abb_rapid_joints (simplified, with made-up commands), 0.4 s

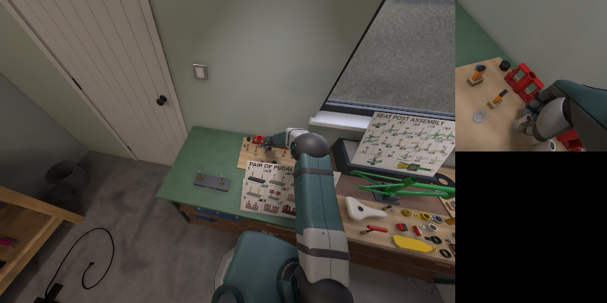R joints -19 64 75 3 0, 710 241 56, 0 0 -100, 95 33 0, 7, tips 15 36 124, 24 59 125, 6 57 125. Torso joints 713. Base. Head 25 52. Camera 8 205 858, 56 26 -79, 42 -91 0
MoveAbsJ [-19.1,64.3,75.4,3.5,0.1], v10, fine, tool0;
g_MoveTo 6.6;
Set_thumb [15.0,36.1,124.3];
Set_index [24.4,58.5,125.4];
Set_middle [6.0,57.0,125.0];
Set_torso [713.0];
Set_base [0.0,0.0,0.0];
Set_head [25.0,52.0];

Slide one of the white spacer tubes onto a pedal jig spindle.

MoveAbsJ [-19.1,63.1,76.0,4.0,0.1], v30, fine, tool0;
g_MoveTo 0.0;
Set_thumb [16.1,48.5,120.1];
Set_index [22.9,50.9,122.6];
Set_middle [6.0,52.0,123.0];
